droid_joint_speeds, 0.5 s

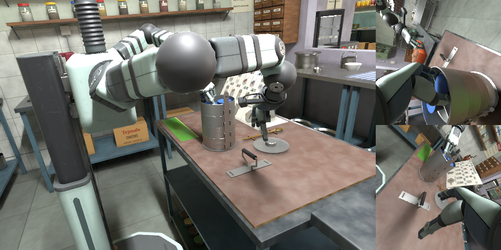R joints 140 72 41 105 51 -34 -116, 442 -309 977, 1 1 -100, 37 93 1, 81, tips 13 -10 103, 20 89 104, 5 90 105, -8 34 55. L joints 118 33 68 121 37 0 -89, 436 9 981, 28 3 -96, -9 100 1, 33, tips 12 -8 105, 12 -71 105, 5 -38 53, -8 -36 47. Torso joints 718. Base. Camera 32 -829 1268, 32 87 -37, 92 -37 -9

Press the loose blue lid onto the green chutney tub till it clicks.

[0.00, 0.00, 0.00, 0.00, 0.00, 0.00, 0.00, 0.00, 0.000, 0.000, 0.000, 0.000, 0.000, 0.000, 0.000, 0.000, 0.000, 0.000, 0.000, 0.000, 0.00, 0.00, 0.00, 0.00, 0.00, 0.00, 0.00, 0.55, -0.003, 0.041, 0.004, -0.003, -0.041, 0.004, 0.000, 0.000, 0.000, 0.000, 0.000, 0.000, 0.000, 0.000, 0.000, 0.000]
